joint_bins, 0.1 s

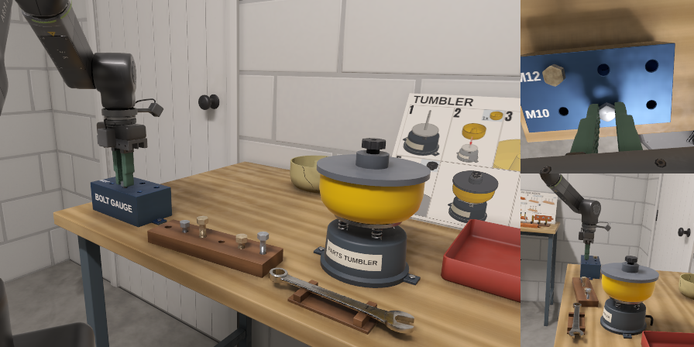R joints 14 49 73 0 58 46, 603 -199 84, 0 0 -100, -86 -51 0, 16. Torso joints 464. Base. Camera -278 -151 318, 89 -37 -25, -38 -93 1

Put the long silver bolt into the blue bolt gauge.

128 128 128 128 128 128 0 128 128 128 128
